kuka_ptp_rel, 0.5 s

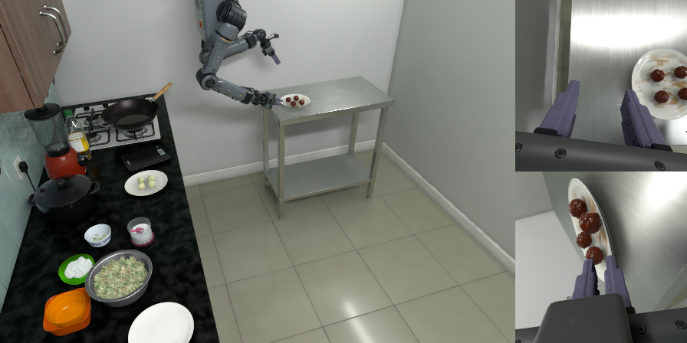R joints -32 -6 -14 91 -7 2 73, 347 -34 52, 84 34 -42, -39 -16 -91, 13. L joints -19 -11 0 129 9 -77 155, 419 218 225, 54 -8 -84, -14 -99 0, 49. Torso joints 656. Base. Camera -372 -2094 1088, 21 78 -58, 96 -28 -3

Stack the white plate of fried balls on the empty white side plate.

R: PTP_REL {A1 6.69, A2 -1.63, A3 0.43, A4 -8.87, A5 0.36, A6 2.01, A7 -0.20}
R: GRIP(13.6)
L: PTP_REL {A1 -0.06, A2 -0.02, A3 0.02, A4 0.05, A5 0.00, A6 -0.01, A7 -0.03}
